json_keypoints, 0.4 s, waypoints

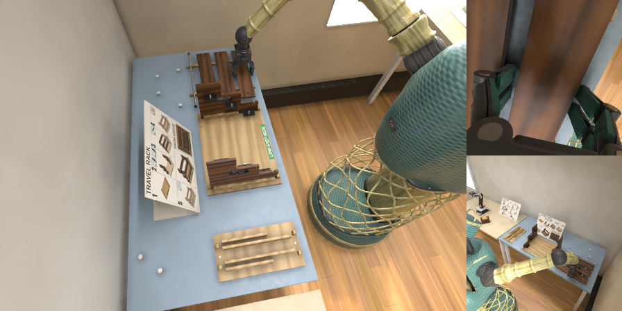R 762 -529 23, 0 0 -100, -98 -18 0, 89. Base. Camera 783 599 1059, 1 -49 -87, -100 -3 0
{"arm": {"points": [761.8, -529.8, 142.8, 816.0, -519.5, 23.1, 708.6, -539.4, 22.6]}, "base": [0.0, 0.0, 0.000]}

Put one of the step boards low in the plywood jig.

{"arm": {"points": [762.2, -530.2, 142.6, 804.1, -522.1, 22.8, 721.3, -537.5, 22.4]}, "base": [-0.1, 0.0, 0.000]}
